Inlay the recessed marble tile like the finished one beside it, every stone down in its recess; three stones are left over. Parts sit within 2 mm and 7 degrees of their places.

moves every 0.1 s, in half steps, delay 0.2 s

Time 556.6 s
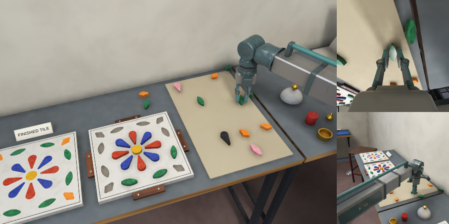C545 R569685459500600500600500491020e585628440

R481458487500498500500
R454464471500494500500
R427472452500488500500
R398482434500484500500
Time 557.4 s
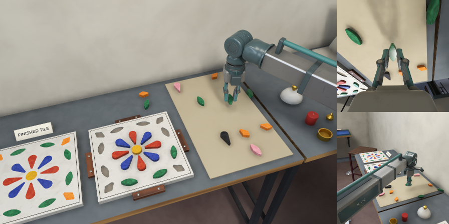C545 R550675446500600501600500500020e566619428

R367500414498480502500
R367500412500480502500
R367500412500480500500
R367500412500480500500
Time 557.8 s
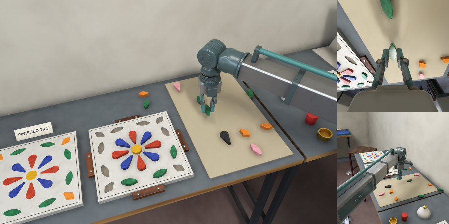C545 R527675431500600500599500512020e545619416

R367500414498482500500
R369500414498482502500
R369500414498482502500
R367500414500480502500
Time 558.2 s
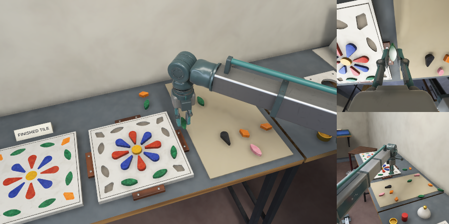C545 R504675416501600500597499523020e524619404

R367500412500480500500
R367500412500480500500
R367502412500480500500
R367506414500480502500
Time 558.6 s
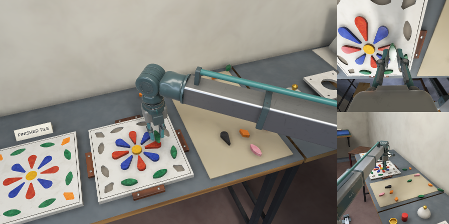C545 R481675401500600500594500534020e502619391

R369510416500482502500
R379512421498482500500
R394514430498484500500
R423514450
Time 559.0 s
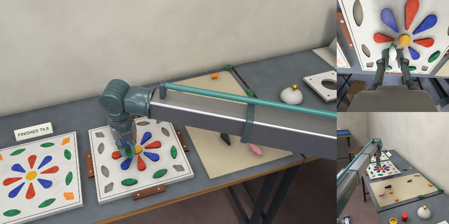C545 R459676386500600501590500545020e481620379

R454512469500494502500
R479508487
hold
hold
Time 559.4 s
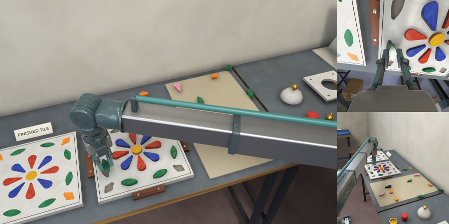C545 R446678378500600500587500550020e471622373

hold
hold
R500510500
R500518500500500498500
R500524500
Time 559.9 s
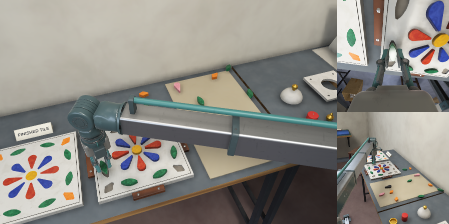C545 R446679378500600500586500550020e471623373

R500522500
R500516500
R500512500
hold
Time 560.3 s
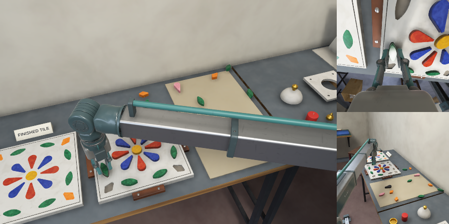C545 R446682378500600500586500550020e470626373

R500504500
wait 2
R500500500500500500510
R500500500500500500507
hold
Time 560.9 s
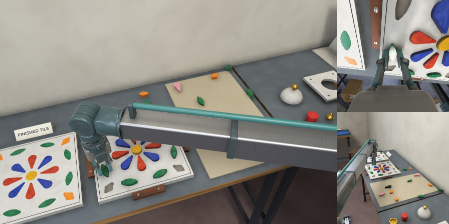C545 R446683378500600500586500550020e470627373

hold
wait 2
R500494500
R500482500
R504472502
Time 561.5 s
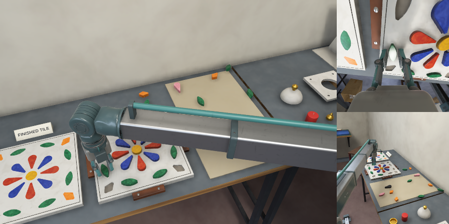C545 R446683378500600500586500550027e470627373

R510468507
R529472520498502502500
R554478537498504504500
R583484555496508504500
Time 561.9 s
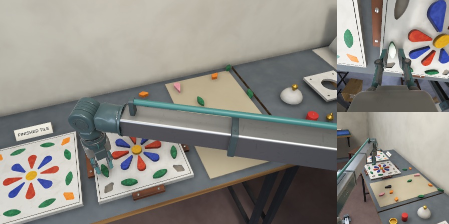C545 R447679378500600500586500550027e472622374

R606488572496508506500
R621494581496510506500
R625498583496510508500
R627500583496510508500
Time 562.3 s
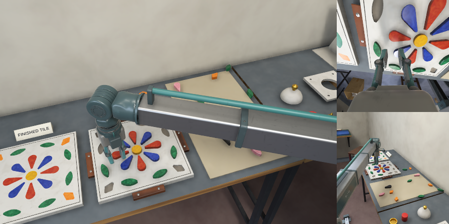C545 R463676390497600498589504546027e490620385

R625500583496510506500
R627500585498510506500
R625500583498510506500
R627500583496510508500
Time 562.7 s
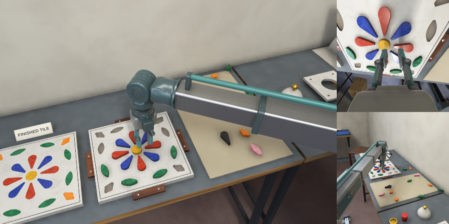C545 R482676403492600496591508541027e513621398

R625500583496510508500
R627500585496510508500
R625500583498510506500
R627500585498508506500
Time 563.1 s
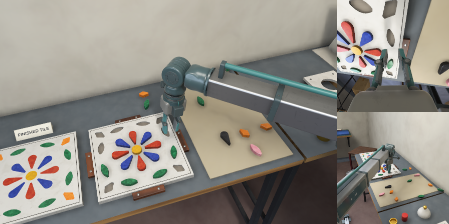C545 R507676419487599495593515535027e536621410

R625500583498508506500
R625500585498510508500
R625500583498510508500
R627502583498510508500
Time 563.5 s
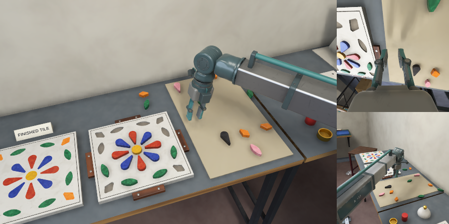C545 R526676432483598494593518531027e559622422

R627502583498510506500
R627502585498510506500
R625500585498510506500
R625500585498510506500
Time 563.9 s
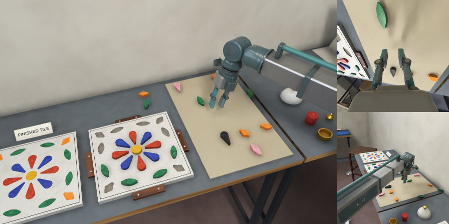C545 R547676446477597494594523524027e581622434

R625502583498510508500
R621504579498510508500
R610504572500508506500
R587504557500506504500
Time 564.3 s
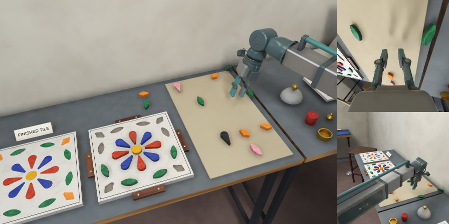C545 R569676461473596494594528519027e602623445

R558504539500504502500
R531504522
R513502509500502500500
hold
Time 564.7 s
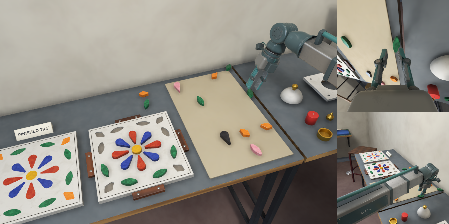C545 R583677470469595495594531515027e613624452

hold
hold
R496512496494508498500
R492524492488514499500
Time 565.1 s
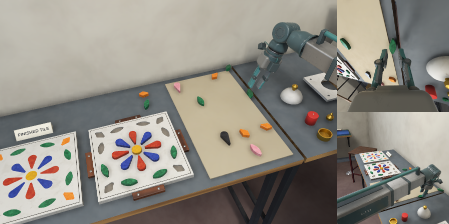C545 R584677471469595495594531514027e613624452

R488536493488514499500
R488538495
R488532497
R492524496
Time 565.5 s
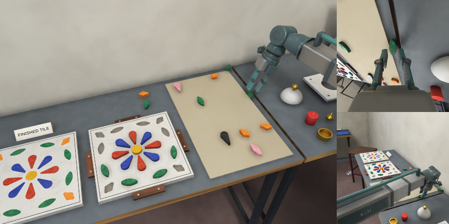C545 R582682470470595491595531506027e612628453

R496516498
R498508498
hold
hold
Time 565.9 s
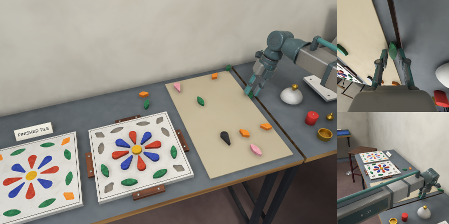C545 R581686469470595491595531506027e611631453

hold
R500500500500500500485
hold
hold
hold
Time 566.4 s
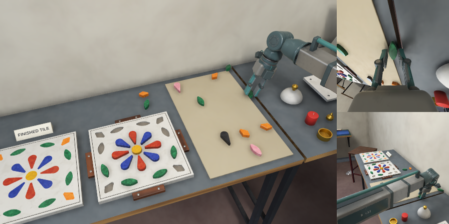C545 R581686469470595491595531506024e611631452

hold
hold
R500498500
R500482500500500500490
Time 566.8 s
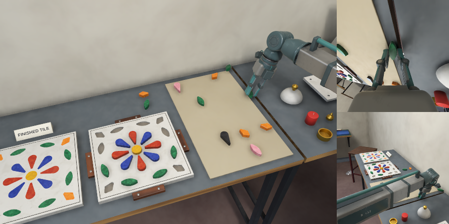C545 R581686469470595491595531506020e611631452

R500464500
R494454496
R483454489500498498500
R456462473502492496500
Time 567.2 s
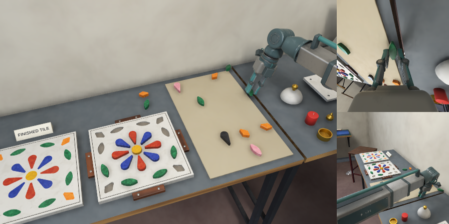C545 R581681469470595491595531506020e610627452

R427470456502488492500
R400480440503484490500
R382488431503482490500
R373494425505482488500
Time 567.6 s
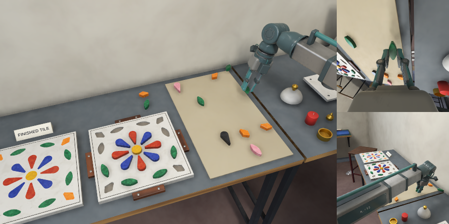C545 R570675463474596491596527512020e599622448

R369498424505482488500
R369500424505480488500
R369500424505480490500
R371500423505480490500
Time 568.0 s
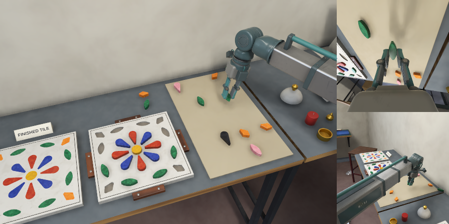C545 R546675448483598492595518525020e576620437

R371500423505480490500
R371502423505480490500
R369504424507480490500
R369506424507482490500
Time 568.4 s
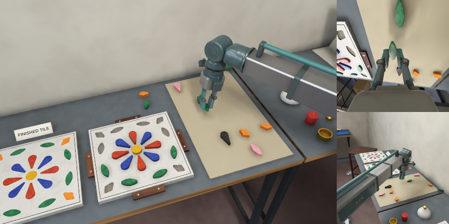C545 R526675436490599494593512535020e552620426

R371508423507482490500
R382512431507482490500
R396514440508484492500
R425514456
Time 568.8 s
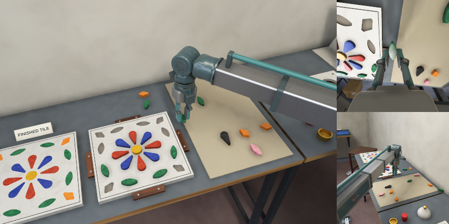C545 R505676423497600498589504546020e528621413

R454512473502494498500
R479508487
R494504496500498500500
hold
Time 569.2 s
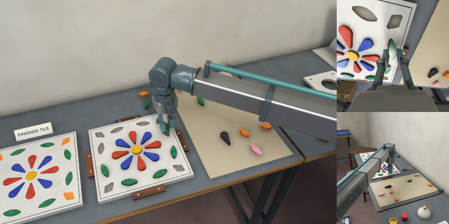C545 R494678417500600500587500550020e517622407

R500500500
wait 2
R500510500502502500500
R500518500
R500524500502502502500
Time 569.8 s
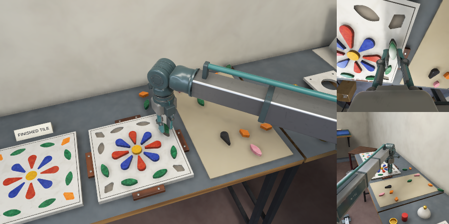C545 R494679417500600500587500550020e517623407

R500522500
R502518500
R502514500
R500508500
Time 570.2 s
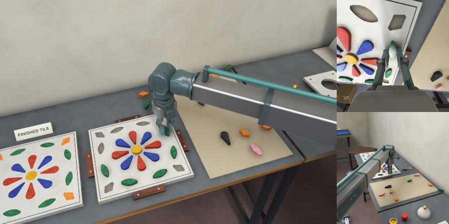C545 R494683417499600501587500549020e518626407

hold
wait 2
R500502500500500500512
hold
hold
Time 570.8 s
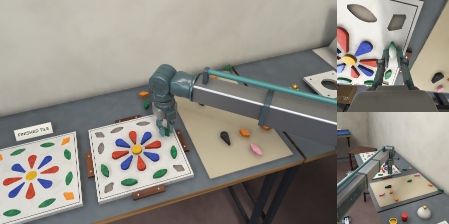C545 R494683417499600501587500549020e518627407

hold
R500498500
R500486500
R500474502
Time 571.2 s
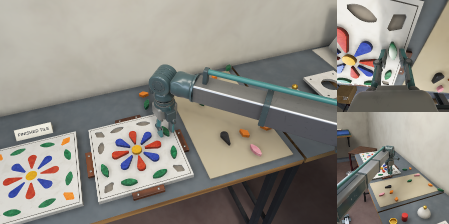C545 R494684417499600501587500549032e518627407

R506468508
R515470517
R537476542500504500500
R558480569500506500500
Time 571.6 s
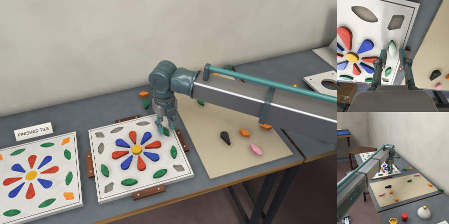C545 R495679418499600501587501549032e519623408

R582486597500508500500
R595494615498508498500
R601502624498508498500
R603508624500508498500
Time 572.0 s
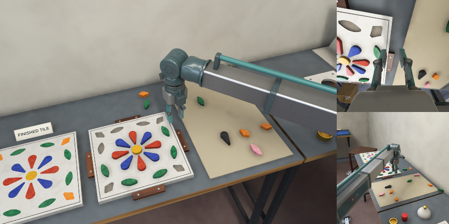C545 R507676433499600501589501546032e529621420

R597510617500508498500
R586512601
R560512573500504500500
R537510546
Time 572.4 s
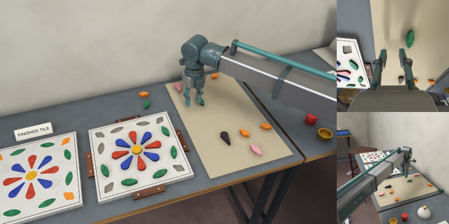C545 R524678453500600500591500542032e544622438

R517506521
hold
hold
hold
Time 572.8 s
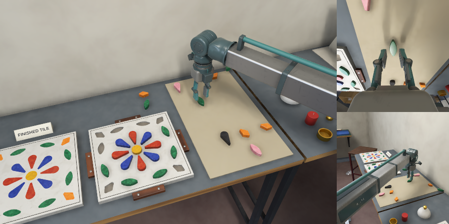C545 R529679459499600500591501541032e548623443

R500514498
R500526500
R500532500
R500528500
hold
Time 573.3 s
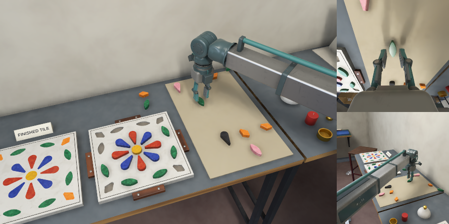C545 R529683459500600500591500541032e548626443

hold
R500502500
hold
hold
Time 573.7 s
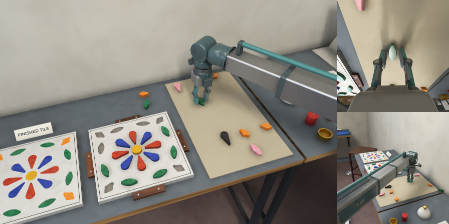C545 R529685459500600500591500541032e548628443

R500500500500500500481
hold
hold
hold
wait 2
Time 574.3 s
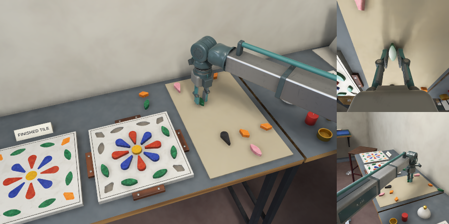C545 R529685459500600500591500541020e548628443

R500490500
R500474500500500500490
R496462498500498500500
R490458495500494500500
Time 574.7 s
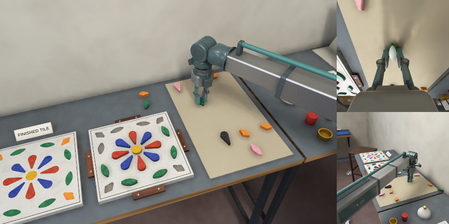C545 R529684459500600500591500541020e548627443

R469462482500480500500
R440468467500462500500
R409476451500444500500
R384486441500428500500
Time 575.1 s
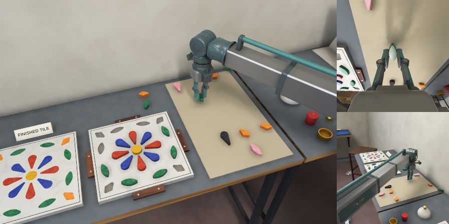C545 R524677456499600500587500550020e544621441

R370494434500420500500
R366500430500416500500
R366504430500414500500
R366508428500414500500
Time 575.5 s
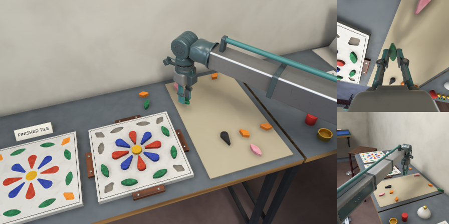C545 R506675447500600500562500579020e524619432

R370510432500418500500
R382514437500426500500
R407514451500442500500
R438514468498460502500
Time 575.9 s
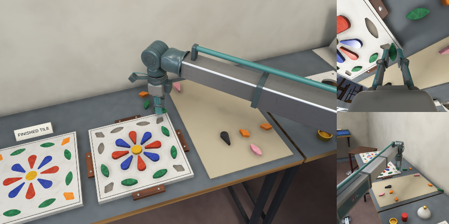C545 R484676435500600500516500599020e503621422

R467510484498478502500
R486506493
hold
hold
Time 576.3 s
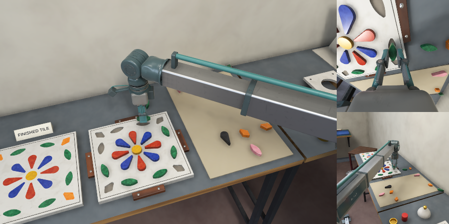C545 R473678429500600500493500600020e496622419

hold
R500510500
R502518500
R502524500
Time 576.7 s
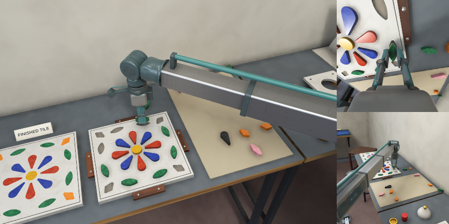C545 R473679429500600500492500600020e496623419

R502522500
R500516500
R500512500
hold
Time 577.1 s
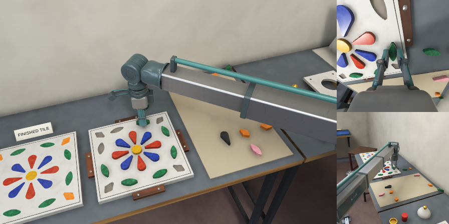C545 R473683429500600500493500600020e496626419

R500504500
hold
hold
R500500500500500500516
hold
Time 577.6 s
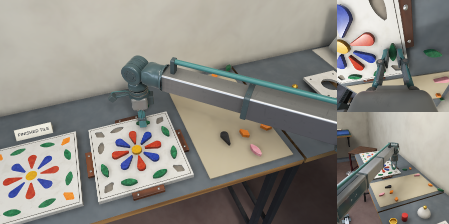C545 R473683429500600500493500600020e496627419

hold
hold
R500498500
R500488500
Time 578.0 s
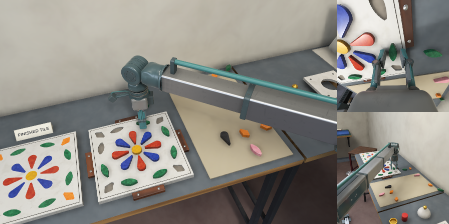C545 R473683429500600500493500600036e496627419

R502476500
R508470500
R522470497500504500500
R552476491500508500500
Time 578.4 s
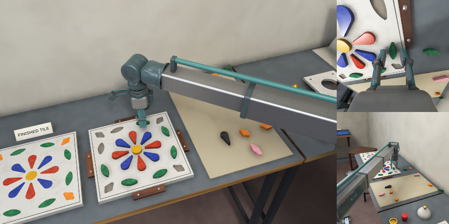C545 R473680429500600500493500600036e496624419

R585480485500512500500
R619486481500516500500
R639492478500518500500
R651496475500520500500
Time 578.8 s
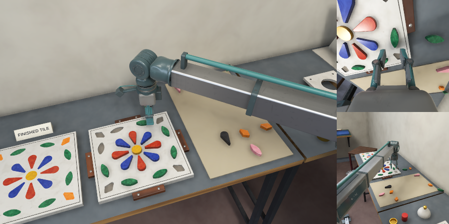C545 R486677427500600500499500600036e508621417

R655498475500522500500
R655500475500522498500
R655500475500522498500
R655502475500520498500
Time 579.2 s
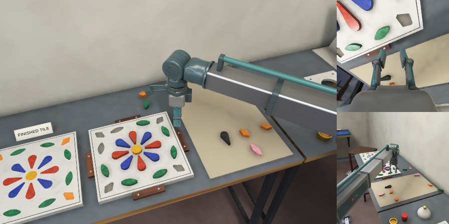C545 R515676423499600500513500599036e534621412

R655504475500520500500
R653506475500520500500
R651508475500522498500
R641510478500520498500
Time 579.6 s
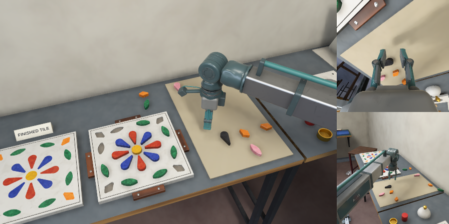C545 R541677419499600500525500597036e560621406

R623512481500518498500
R587512487
R554512491500508500500
R524508495
